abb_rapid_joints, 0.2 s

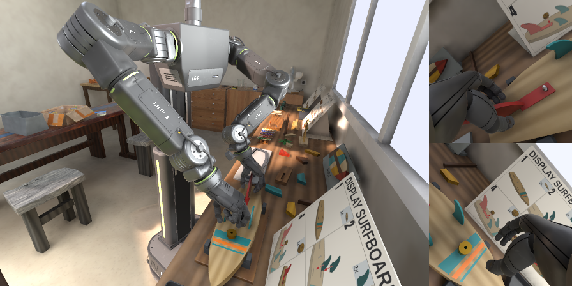R joints 99 56 -147 97 28 -6 68, 502 -309 140, 0 -1 -100, 87 50 0, 34, tips 13 16 105, 20 63 106, 5 62 105, -9 34 55, -19 34 49. L joints 68 -4 -118 83 43 -79 132, 418 -80 80, -11 -10 -99, -89 -43 14, 30, tips 12 -17 104, 17 -60 105, 3 -61 105, -11 -61 102, -23 -68 92. Torso joints 899. Base. Camera 737 -643 517, -61 69 -39, 75 66 2
T_ROB_R: MoveAbsJ [98.6,56.2,-147.2,96.6,27.5,-6.3,68.1], vmax, fine, tool0;
T_ROB_R: g_MoveTo 34.0;
T_ROB_R: Set_thumb [12.6,16.0,104.8];
T_ROB_R: Set_index [19.8,63.1,105.7];
T_ROB_R: Set_middle [5.3,62.2,105.3];
T_ROB_R: Set_ring [-8.8,34.2,54.8];
T_ROB_R: Set_little [-18.6,33.6,49.2];
T_ROB_L: MoveAbsJ [67.6,-3.5,-117.6,82.7,42.8,-79.0,132.2], vmax, fine, tool0;
T_ROB_L: g_MoveTo 30.3;
T_ROB_L: Set_thumb [12.3,-17.5,104.4];
T_ROB_L: Set_index [17.4,-59.9,104.9];
T_ROB_L: Set_middle [3.3,-60.9,105.1];
T_ROB_L: Set_ring [-11.0,-61.3,102.3];
T_ROB_L: Set_little [-23.4,-68.3,92.0];
Set_torso [898.8];
Set_base [0.0,0.0,0.0];

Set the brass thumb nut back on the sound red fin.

T_ROB_R: MoveAbsJ [98.1,56.2,-146.9,96.4,27.4,-6.3,68.1], vmax, fine, tool0;
T_ROB_R: Set_thumb [12.5,16.3,104.8];
T_ROB_R: Set_middle [5.4,62.4,106.0];
T_ROB_R: Set_ring [-8.8,34.3,54.9];
T_ROB_R: Set_little [-18.4,33.6,49.2];
T_ROB_L: MoveAbsJ [66.4,-3.0,-116.3,82.5,41.5,-79.7,131.2], vmax, fine, tool0;
T_ROB_L: Set_thumb [11.7,-17.4,104.2];
T_ROB_L: Set_index [17.3,-60.0,104.9];
T_ROB_L: Set_ring [-11.0,-61.4,102.3];
T_ROB_L: Set_little [-23.5,-64.3,92.0];
Set_torso [900.2];
Set_base [-0.1,-0.1,0.0];
